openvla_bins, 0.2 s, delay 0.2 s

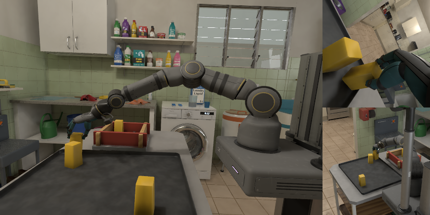R -332 115 704, -32 89 32, -93 -23 -29, 38, tips 12 22 106, 20 73 108, 2 71 109. Base. Camera 325, 4 -99 -15

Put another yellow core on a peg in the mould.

129 109 125 128 128 128 73 128 128 128 128 128 128 128 128 128 128 128 128
